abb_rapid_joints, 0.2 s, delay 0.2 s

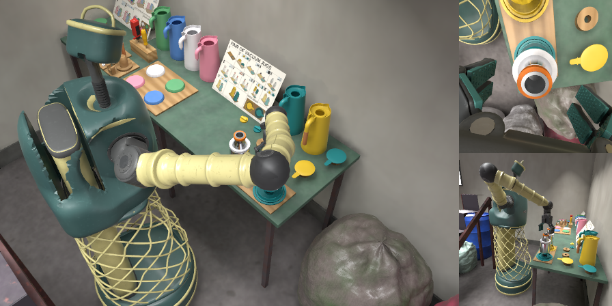R joints 129 48 42 121 -76 -64 -20, 626 -241 257, 0 0 -100, 98 -19 1, 112. Torso joints 698. Base. Camera -87 -1253 1665, 30 59 -75, 89 -46 -1
MoveAbsJ [129.0,48.3,42.0,121.3,-76.1,-63.7,-20.1], vmax, fine, tool0;
g_MoveTo 111.9;
Set_torso [697.5];
Set_base [0.0,0.0,0.0];

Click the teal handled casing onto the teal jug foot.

MoveAbsJ [128.3,41.9,45.4,115.0,-70.5,-64.5,-9.0], vmax, fine, tool0;
g_MoveTo 112.0;
